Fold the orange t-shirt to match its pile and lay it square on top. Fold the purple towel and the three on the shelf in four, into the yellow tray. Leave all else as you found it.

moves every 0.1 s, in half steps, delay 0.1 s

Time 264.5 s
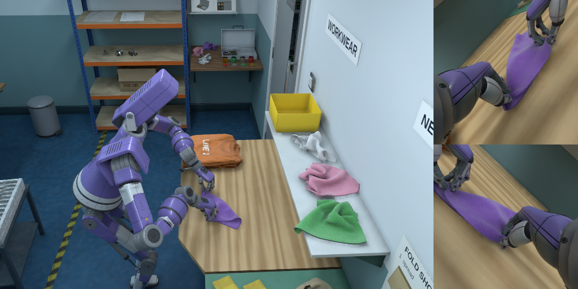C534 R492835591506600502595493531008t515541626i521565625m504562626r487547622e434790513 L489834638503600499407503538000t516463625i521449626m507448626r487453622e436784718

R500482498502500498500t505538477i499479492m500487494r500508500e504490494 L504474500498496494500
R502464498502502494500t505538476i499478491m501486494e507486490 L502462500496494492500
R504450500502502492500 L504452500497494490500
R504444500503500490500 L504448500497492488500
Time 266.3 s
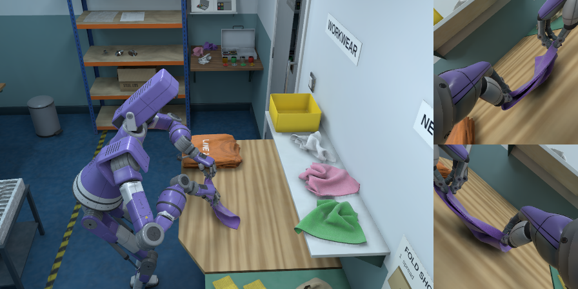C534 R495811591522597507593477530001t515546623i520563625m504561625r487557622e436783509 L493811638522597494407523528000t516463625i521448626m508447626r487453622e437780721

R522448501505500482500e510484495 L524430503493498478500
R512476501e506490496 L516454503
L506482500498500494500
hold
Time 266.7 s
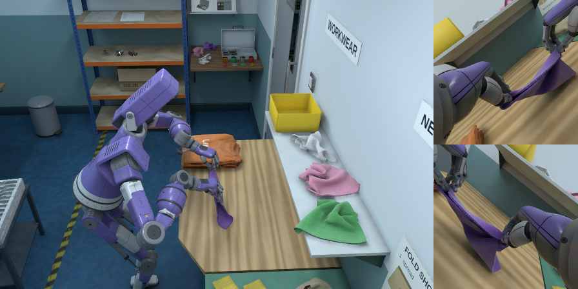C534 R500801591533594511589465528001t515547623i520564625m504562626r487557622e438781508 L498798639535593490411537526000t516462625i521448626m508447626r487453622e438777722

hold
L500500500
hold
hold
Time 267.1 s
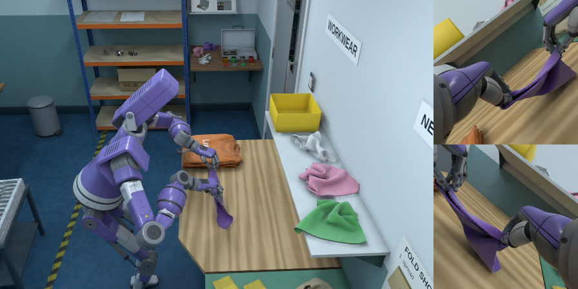C534 R500801591533594511589465528001t515547623i520564625m504562626r487557622e438781508 L498798639536593490411537526000t516462625i521448626m508447626r487453622e438777722

hold
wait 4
R504496500t505533480i500479492m500488494r500501500 L504496500
R508492500t502514492i501491497m500498498r500509501 L508492500
R510490501t500482501i501510501m500513500r500520501 L510490501
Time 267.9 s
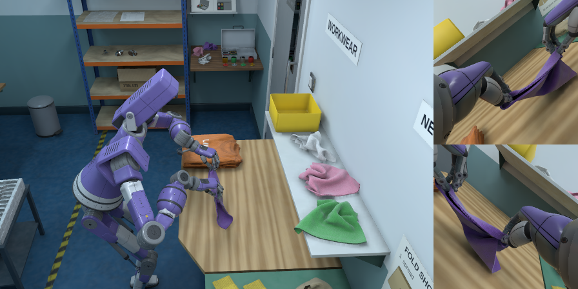C534 R500800591533594511589465528001t515547623i519564625m504562625r487558622e438781508 L499797639536593490411537526000t516462625i521448626m508447626r487453622e438777722

R510490501t500465502i501520501m500519500r500523500 L510490501
R510490501t499461501i501522500m500521500 L510490501
R510490501t500475500i500513500m500512500r500510499 L510490501
R510490501t500492500i500503500 L510490501
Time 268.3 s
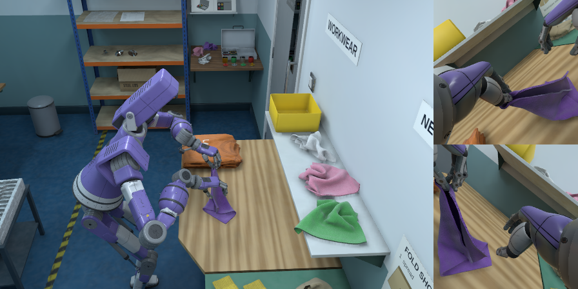C534 R502799591533594511589465528056t515512625i521584625m504583625r487582622e440780509 L501795639536593490411537526000t516462625i521448626m508447626r487453622e440776722

R510490501 L510490501
R508490500t500501500 L508490500
R508492500 L508492500
R506494500 L506494500
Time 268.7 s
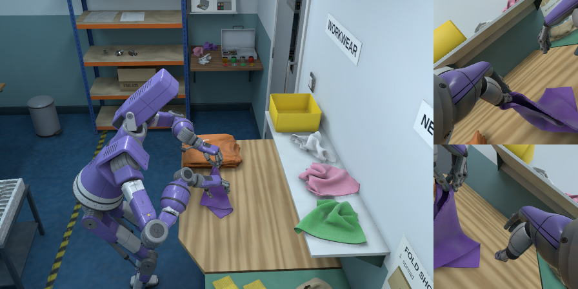C534 R504796591533594511589465528061t515509625i521584626m504585625r487585622e441780510 L502793639536593490411537526000t516462625i521448626m508447626r487453622e441775721

hold
R500500500
hold
hold
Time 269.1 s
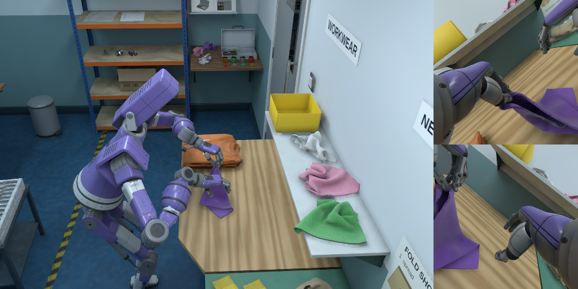C534 R505796591533594511589465528061t515509624i521584626m504585625r487585622e442779510 L503793639536593490411537526000t516462625i521448626m508447626r487453622e442775721

hold
hold
Re496512506
Re487532515
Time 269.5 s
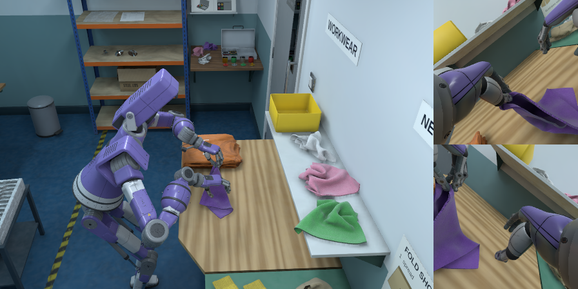C534 R505796591533594511589465528061t515509624i521584626m504585625r487585622e442780510 L503793639536593490411537526000t516462625i521448626m508447626r487453622e442775721

Re483544523
Re481548527
R502496494500498498500e479532515 L506494500500500498500
R507488480502496494500e478504491 L518484501498500494500
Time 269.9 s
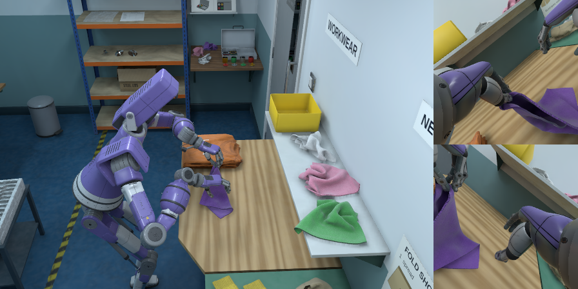C534 R505796591533594511589465529061t515509624i521584626m504585625r487585622e439787514 L503793639536593490411537526000t516462625i521448626m508447626r487453622e442775721

R512480467502496492500e476476467 L530474502497502490500
R514474457505496490500 L538466502495502486500
R517470451505494486500 L546456502495502484500
R517472447507492484500 L548452503495502482500e512486501
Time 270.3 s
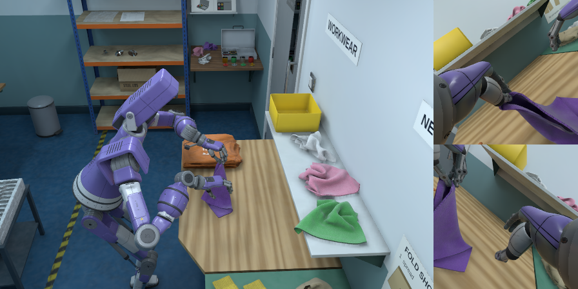C534 R508791584538591514586459530061t515509624i521584626m504585625r487585622e434784509 L510787639543589487414545526000t516462625i521448626m508447626r487453622e442773721

R517472443507492484500 L550444503493502480500m497515492e512484503
R515476443507492482500 L550438505493502478500
R513482445509490480500 L548432504491502476500
R509492448509488480500m500499500 L544428504491504476500
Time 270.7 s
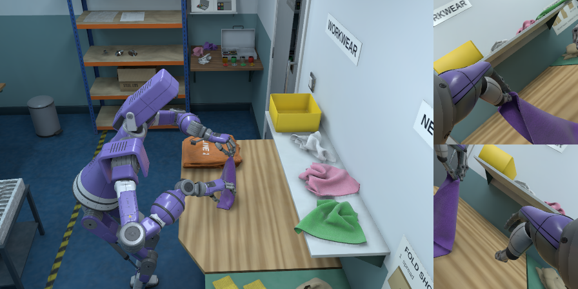C534 R511786572548585521578447533061t515509624i521584626m504585625r487585622e423772498 L521774640555582482422558525000t515462624i521447626m503447626r487453622e445770721

R505498452511488481500 L536426502493504476500
R500502456511486481500 L530420504493502478500
R500506458511486481500 L524422501493504480500e512478501
R500510460511486481500 L520422503493504484500
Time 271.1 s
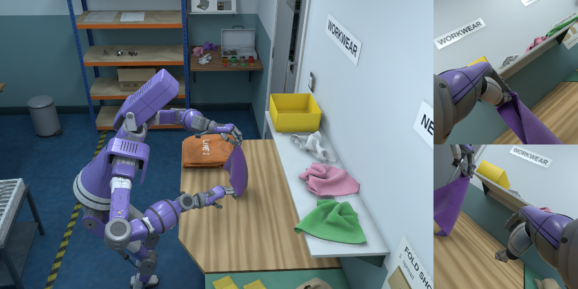C534 R512785563557576532567435536060t515509624i521584626m504584626r487585622e412762492 L528758640567571477433571523000t515461624i521447627m503447626r487453622e447768721

R500512464511486483500 L518420503495504486500
R500514470511488485500 L514424501495504486500
R501514476509490484500 L510432501495504488500
R501516480509490486500 L506438500497502490500
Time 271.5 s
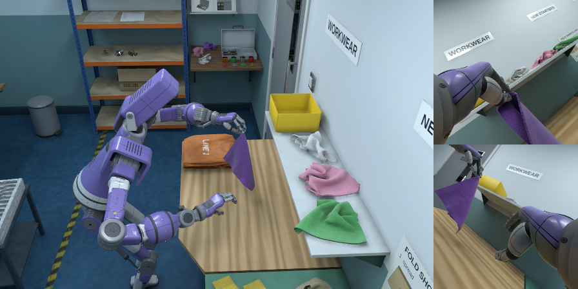C534 R513787556562565543554424536060t515509624i521584626m504584626r487585622e406762492 L532742640573563472442578523000t515461624i521446627m503447626r487453622e450763721

R501514486507492488500 L504444502496502492500
R501516488507492490500 L502452502496502492500e506478502
R500512494 L500468500
R500506498502498498500 L500484500i497529485
